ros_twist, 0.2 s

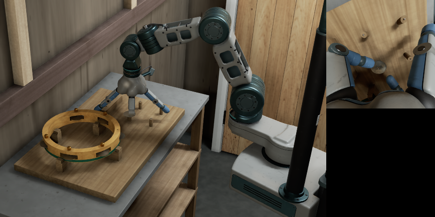R 573 200 904, 0 -1 -100, -68 74 -1, 44, tips 0 -32 128, 124 0 139, 0 32 127, -124 0 138. Camera -557 1405 1928, 54 -66 -52, -76 -65 4

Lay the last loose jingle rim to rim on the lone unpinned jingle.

twist: {linear: {x: 0.001, y: 0.001, z: -0.051}, angular: {x: 0.00, y: 0.00, z: 0.00}}
gripper: {position: 0.043}
thumb: {thumb_x: 0.000, thumb_y: 0.000, thumb_z: 0.000}
index: {index_x: -0.001, index_y: 0.000, index_z: -0.004}
middle: {middle_x: 0.000, middle_y: -0.003, middle_z: -0.001}
ring: {ring_x: 0.001, ring_y: 0.000, ring_z: 0.001}
